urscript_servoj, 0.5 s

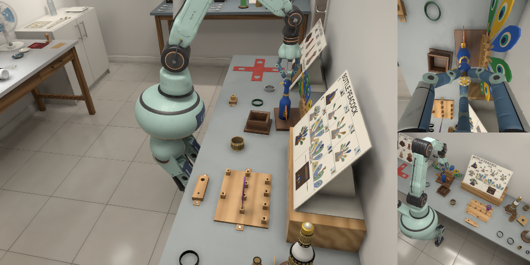R joints -10 17 106 -2 49 36, 449 76 1014, 1 -1 -100, 91 -42 1, 17, tips 0 -15 146, 15 9 146, -14 9 146. Torso joints 286. Base. Camera 400 -1211 1650, -23 77 -59, 97 23 -8
servoj([-0.1707, 0.2932, 1.8551, -0.0393, 0.8592, 0.6279])
rq_move(225)
set_thumb([0.000, -0.015, 0.146])
set_index([0.015, 0.009, 0.146])
set_middle([-0.014, 0.009, 0.146])
set_torso([0.286])
set_base([0.000, 0.000, 0.0000])

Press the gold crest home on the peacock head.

servoj([-0.1705, 0.2817, 1.8372, -0.0383, 0.8885, 0.6261])
rq_move(198)
set_thumb([0.000, -0.024, 0.146])
set_index([0.020, 0.011, 0.147])
set_middle([-0.021, 0.012, 0.146])
